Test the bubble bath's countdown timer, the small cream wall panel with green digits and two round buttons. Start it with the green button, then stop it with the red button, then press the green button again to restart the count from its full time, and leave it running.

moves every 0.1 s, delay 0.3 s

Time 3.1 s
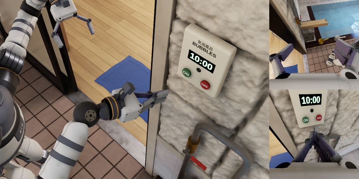C553 R520661372587523543543502410000e432673295 L445677447541565436416499445120e383689510

hold
R500499500
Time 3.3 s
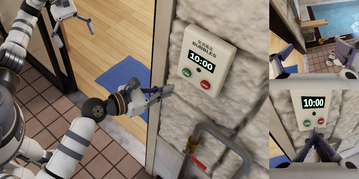C553 R524661376588519543544500410000e435673299 L445677447541565436416499445120e383689510

hold
hold
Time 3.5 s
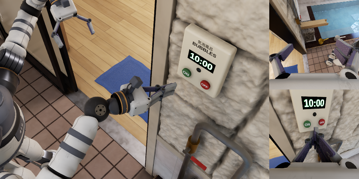C553 R525661377588518543544500410000e436674301 L445677447541565436416499445120e383689510

R505502507
R511504515
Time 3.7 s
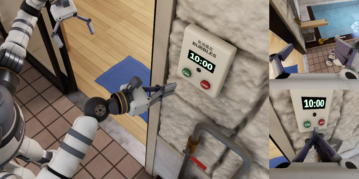C553 R525661376588518543544500410000e436674301 L445677447541565436416499445120e383689510

R515505520
R516504520e510504524
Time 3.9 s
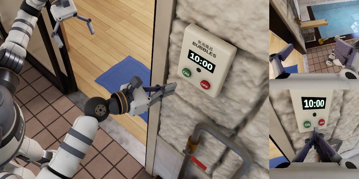C553 R525661377588518543544500410000e436674301 L445677447541565436416499445120e383689510

R514502517
R512502514
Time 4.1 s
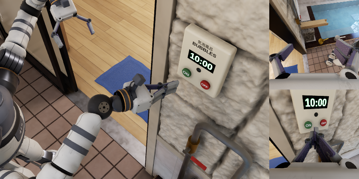C553 R528662380588518544544500410000e437674304 L445677447541565436416499445120e383689510

R510500511
R508500509
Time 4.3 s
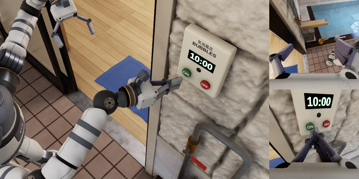C553 R531663384588518544544500410000e439674308 L445677447541565436416499445120e383689510

R507499507
R506500506
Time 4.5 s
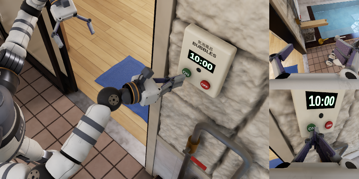C553 R533663387588518544544500410000e440674312 L445677447541565436416499445120e384689510

hold
hold
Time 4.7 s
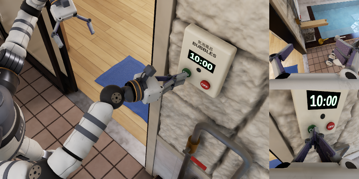C553 R535663388588518544544500410000e441674315 L445677447541565436416499445120e383689510

R501500501
hold
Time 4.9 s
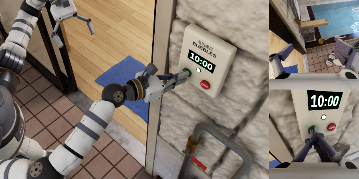C553 R536663389588518543544500410000e441674317 L445677447541565436416499445120e383689510

hold
R497500496
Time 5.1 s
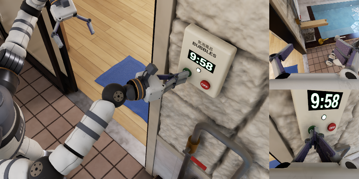C553 R536663389588518543544500410000e441674318 L445677447541565436416499445120e383689510

R495500490
R498500481
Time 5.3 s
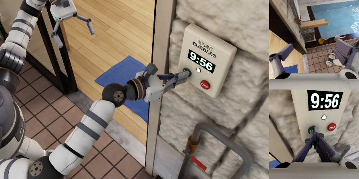C553 R536663389588518543544500410000e441674318 L445677447541565436416499445120e383689510

R505500476
R514500473e500507490
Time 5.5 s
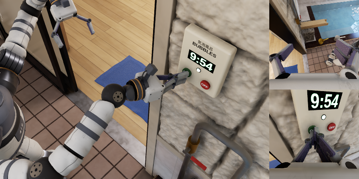C553 R535663388588518544544500410000e441674317 L445677447541565436416499445120e383689510

R521500474
R525501480
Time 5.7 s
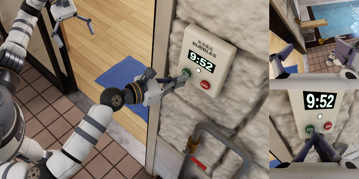C553 R535663385588518543544500410000e440674314 L445677447541565436416499445120e383689510

R524500489
R518500499
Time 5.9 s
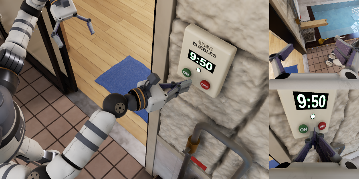C553 R538663379588518544544500410000e440675311 L445677447541565436416499445120e383689510

R514499504
R509499507
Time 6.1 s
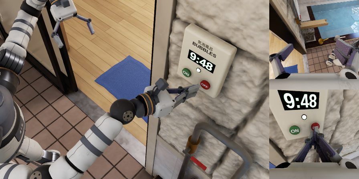C553 R543663376588518544544500410000e441676312 L445677447541565436416499445120e383689510

R507500506
R504500504
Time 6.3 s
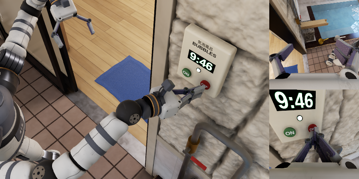C553 R546663376588518544544500410000e442677316 L445677447541565436416499445120e383689510

hold
R501500502
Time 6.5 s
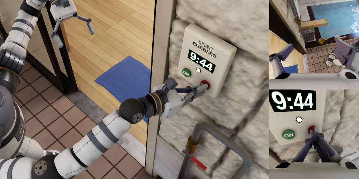C553 R548663377588518544544500410000e442677320 L445677447541565436416499445120e384689510

hold
hold
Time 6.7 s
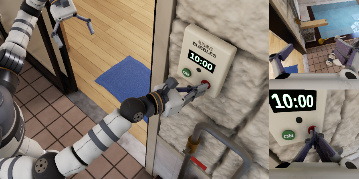C553 R548663377588518543544500410000e443677321 L445677447541565436416499445120e384689510

R496500498
R490500495
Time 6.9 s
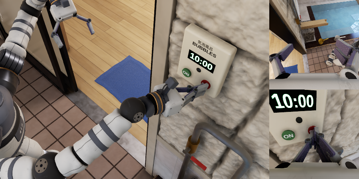C553 R548663377588518543544500410000e443677321 L445677447541565436416499445120e383689510

R482500498
R476500503500500500500e494499476
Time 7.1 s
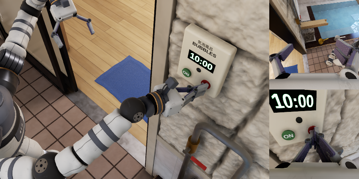C553 R548663377588518543544500410000e443677321 L445677447541565436416499445120e383689510

R472500513
R473501520
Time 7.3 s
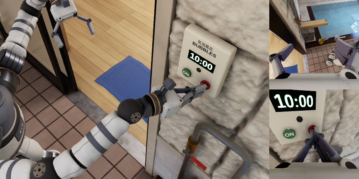C553 R546663376588518543544500410000e442676318 L445677447541565436416499445120e383689510

R479501525
R487500524
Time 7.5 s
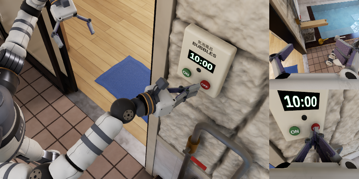C553 R541663377589517543544500410000e441676313 L445677447541565436416499445120e383689510

R497501520
R503500514
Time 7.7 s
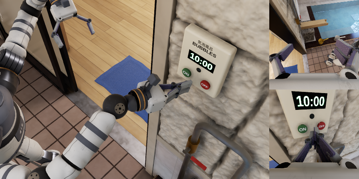C553 R536663381589517543544500410000e440675311 L445677447541565436416499445120e384689510

R506500509
R505500507
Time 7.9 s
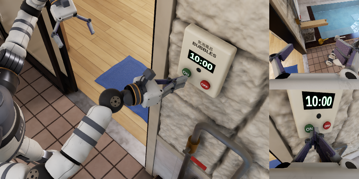C553 R534663386589517543544500410000e440674312 L445677447541565436416499445120e384689510

R503500504
hold
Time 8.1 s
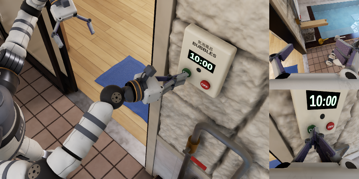C553 R535663388588518543544500410000e440674315 L445677447541565436416499445120e384689510

R501500502
hold
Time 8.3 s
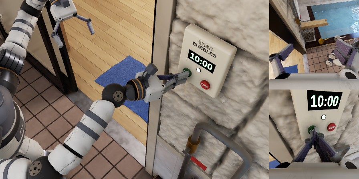C553 R536663389589518543544500410000e441673317 L445677447541565436416499445120e384689510

hold
R496500497500500500540
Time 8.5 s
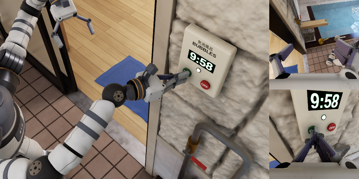C553 R536663389588518543544500410000e441673318 L445677447541565436416499445120e384689510

R490500492500500500540e497502484
R480500487500500500540e495504474
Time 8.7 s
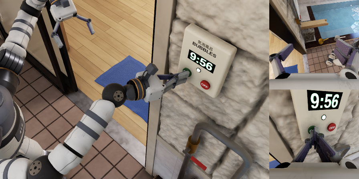C553 R536663389588518543544500410000e441673318 L445677447541565436416499445120e384689510

R471500483500500500540
R464501480500499500540
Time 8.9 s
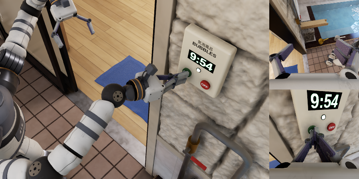C553 R535663389589518543544500410000e441673317 L445677447541565436416499445120e384689510

R460500480500499500540
R461500481500500500540
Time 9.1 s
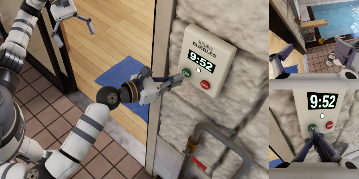C553 R530663386589517543544500410005e440674313 L445677447541565436416499445120e383689510

R464500482500500501540e485500471
R472501486499500501540e489502478
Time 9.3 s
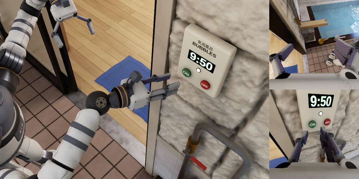C553 R523663382588517543544500410040e438674305 L445677447541565436416498446120e383689510

R481501490499500501540
R489500495500500500540
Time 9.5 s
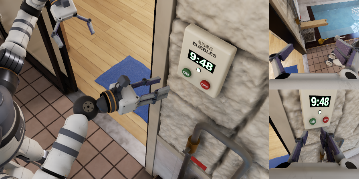C553 R515663378589516543544500410040e434673298 L445677447541565436416498446120e383689510

R495499498500500500540
R499500499500500501540
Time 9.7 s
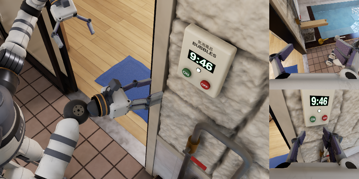C553 R510663376589517543544500410067e432674294 L445678447541565436416498445120e383689510

hold
hold
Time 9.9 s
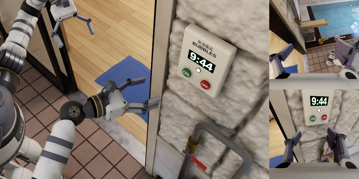C553 R508663375589517543544500410080e431674292 L445677447541565436416499445120e384689510

hold
hold
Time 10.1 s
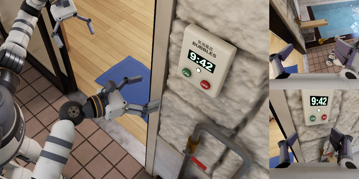C553 R508663375588517543544500410110e431674292 L445677447541565436416499445120e384689510

hold
hold
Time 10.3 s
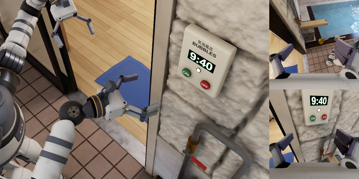C553 R508663375588518543544500410120e431674292 L445677447541565436416499445120e384689510

hold
hold
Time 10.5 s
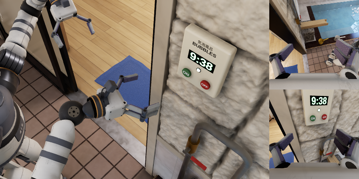C553 R508663375588518543544500410120e431674292 L445677447541565436416499445120e384689510

hold
hold
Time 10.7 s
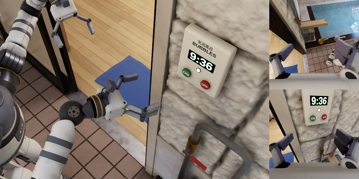C553 R508663375588518543544500410120e431674292 L445677447541565436416499445120e384689510

hold
hold
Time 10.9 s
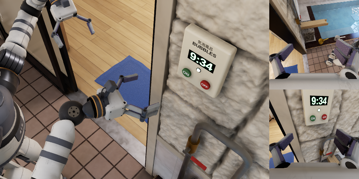C553 R508663375588518543544500410120e431674292 L445677447541565436416499445120e384689510

hold
hold
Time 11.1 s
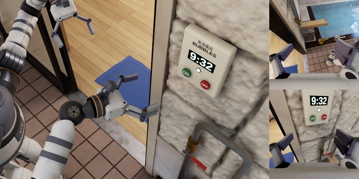C553 R508663375588518543544500410120e431674292 L445677447541565436416499445120e384689510

hold
hold
